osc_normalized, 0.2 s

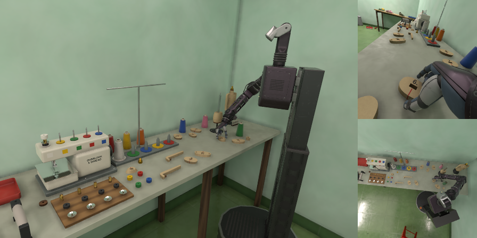R 340 -183 20, -27 37 -89, 77 64 3, 40, tips 13 3 105, 13 75 106, 5 36 62, -8 34 55, -18 33 50. Base. Camera 91 1348 625, 34 -89 -30, -93 -37 5

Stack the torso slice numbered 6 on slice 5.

[-0.007, 0.009, -0.027, 0.004, 0.008, 0.001, 0.12, 0.000, 0.007, 0.000, 0.000, -0.015, 0.000, 0.000, 0.000, 0.000, 0.000, 0.000, 0.000, 0.000, 0.000, 0.000, 0.000, 0.000, 0.000]
